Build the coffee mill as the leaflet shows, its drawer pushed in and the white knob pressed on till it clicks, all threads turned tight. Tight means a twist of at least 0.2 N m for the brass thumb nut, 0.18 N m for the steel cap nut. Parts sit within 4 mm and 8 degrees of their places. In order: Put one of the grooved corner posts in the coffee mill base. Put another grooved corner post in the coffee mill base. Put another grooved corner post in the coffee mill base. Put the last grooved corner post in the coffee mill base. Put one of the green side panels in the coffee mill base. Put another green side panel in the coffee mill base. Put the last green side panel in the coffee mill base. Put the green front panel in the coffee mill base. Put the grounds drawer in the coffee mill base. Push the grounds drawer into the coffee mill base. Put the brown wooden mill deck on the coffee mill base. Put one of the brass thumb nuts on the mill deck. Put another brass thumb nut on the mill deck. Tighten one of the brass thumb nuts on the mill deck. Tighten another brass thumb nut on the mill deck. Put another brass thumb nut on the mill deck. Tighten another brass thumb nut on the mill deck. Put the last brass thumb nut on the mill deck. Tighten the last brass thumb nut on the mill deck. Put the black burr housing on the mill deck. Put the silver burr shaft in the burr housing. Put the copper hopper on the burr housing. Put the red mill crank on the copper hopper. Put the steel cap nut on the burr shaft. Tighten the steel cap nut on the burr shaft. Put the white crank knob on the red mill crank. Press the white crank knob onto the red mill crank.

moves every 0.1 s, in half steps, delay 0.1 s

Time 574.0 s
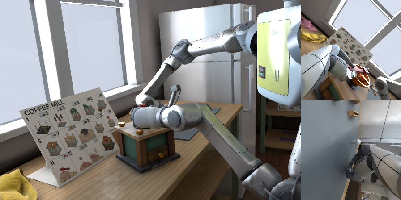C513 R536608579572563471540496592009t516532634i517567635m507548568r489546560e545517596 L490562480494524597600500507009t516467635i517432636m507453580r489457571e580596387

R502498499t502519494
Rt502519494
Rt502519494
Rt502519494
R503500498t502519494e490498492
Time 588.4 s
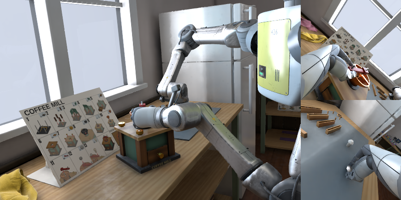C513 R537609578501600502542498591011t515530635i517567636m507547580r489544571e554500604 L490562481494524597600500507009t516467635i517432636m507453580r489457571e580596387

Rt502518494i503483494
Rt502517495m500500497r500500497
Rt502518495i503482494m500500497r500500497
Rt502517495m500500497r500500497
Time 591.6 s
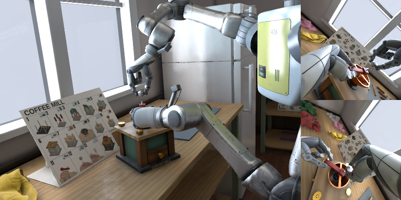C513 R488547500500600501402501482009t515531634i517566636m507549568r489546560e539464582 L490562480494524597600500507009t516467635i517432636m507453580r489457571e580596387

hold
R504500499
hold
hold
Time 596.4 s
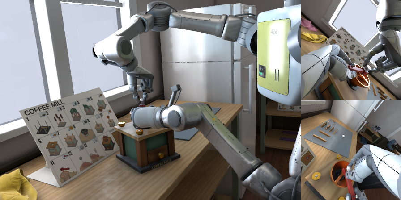C513 R489554500500600501573499568010t515531634i517566636m507549568r489546560e514476546 L490562480494524597600500507009t516467635i516431635m507453580r489457571e580596387

R502498499498614501500e514524558
R501498502498614501500
R501500502498616501500
R501500502498616501500
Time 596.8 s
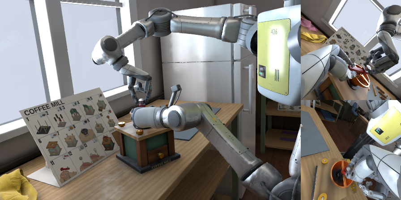C513 R489554500500600501600500491010t515531634i517566636m507549568r489546560e516481557 L490562480494524597600500507009t516467635i516431635m507453580r489457571e580596387

R501498502498614501500e552496588
R501498502497614502500
R501500502498614501500
R503498501498614501500
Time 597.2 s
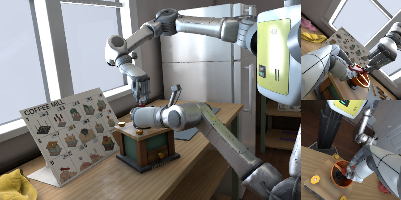C513 R489554500500600501560501420010t515531634i517566636m507549568r489546560e527480576 L490562480494524597600500507009t516467635i516431635m507453580r489457571e580596387

R503498501499616503500e562454550 Li500500501
R503498501498608504500
R503498501497568502500 Li500501500
hold
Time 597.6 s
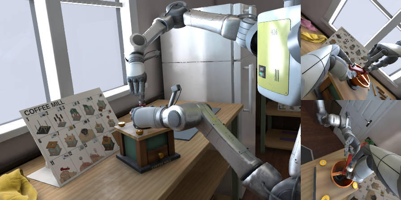C513 R489554500501600501482501402010t515531634i517566636m507549568r489546560e539470586 L490562481494524597600500507010t516467635i516430636m507453580r489457571e580596387

hold
R502498499
R503498498
Rt502511498i501489497
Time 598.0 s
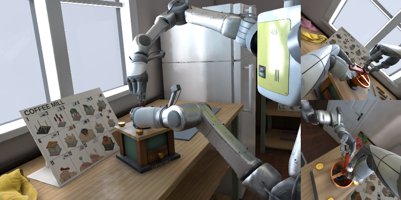C513 R489554500501600500471500404010t515531634i517566636m507549568r489546560e541468587 L490562481494524597600500507009t516467635i516431636m507453580r489457571e580596387

Rt501504499i500496499
R502500499501498502500t500500499i500501500
R502500499500488500500t500499500
R503500498500474500500i500501500
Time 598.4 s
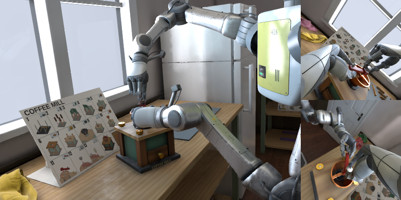C513 R489554500500600500472500404011t515530634i517567636m507549568r489546560e541468587 L490562481494524597600500507009t516467635i516431636m507453580r489457571e580596387

R502500499502438499500t500499500
R503500498502404499500t500497500i500502500
R502498496500386500500t499495500i500508499m500499503r500499503e435544445
R501498494500384500500i500508499m500499505r500498506
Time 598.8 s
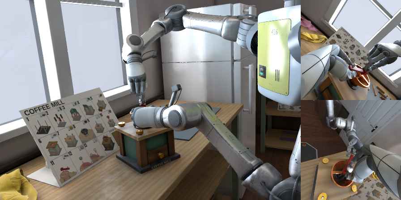C513 R489554500500600501515501401014t515528634i517570636m507549568r489546560e535477585 L490562481493524597600500507009t516467635i516432636m507453580r489457571e580596387

R501498494500384500500t500498500i500505499m500498508r500497507
R502498496502384499500t500501500i499500500m500499508r500499506
R503496498502382499500m500500506r500500505e442502399
R502496496503384501500i500499500
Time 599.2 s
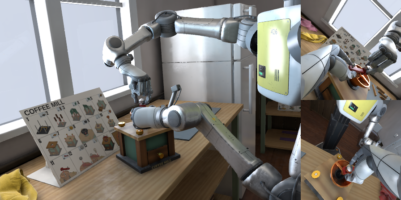C513 R489555500499600499585500447020t514525634i516576635m507546576r489543568e522482569 L490562481494524597600500507009t516467635i516432636m507453580r489457571e580596387

R502496496503384501500m500500502r500500502
R503498498504384499500m500500502
R503498498503382501500e481472428
R503496498504382502500e494444434
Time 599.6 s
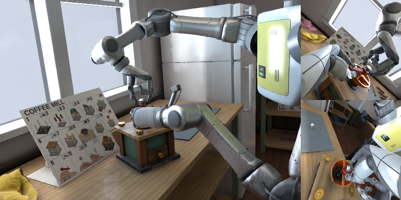C513 R489555500500600499595500530019t515526634i517576635m507546579r489544571e515480552 L490562480494524597600500507009t516467635i516432636m507453580r489457571e580596387

R502496499504384502500
R502496499503384501500e507454471
R503496501501384502500
R501498502501384502500
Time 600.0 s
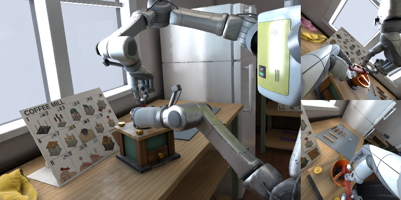C513 R489554500501600499539500592019t515526634i517576635m507547580r489544571e515470543 L490562480494524597600500507009t516467635i516432636m507453580r489457571e580596387

R501498502501384502500e522460522
R503496501500384500500
R503496501500384500500e531482564
R503498501498384501500
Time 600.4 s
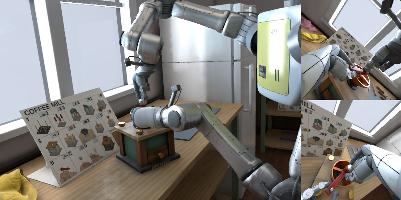C513 R489555500501600500455500589019t515526634i517576635m507547580r489544571e519461548 L490562480494524597600500507009t516467635i516432636m507453580r489457571e580596387

R503498501498384501500
R503498501498384501500e556496598
R503498501497384499500
R503498501497388499500
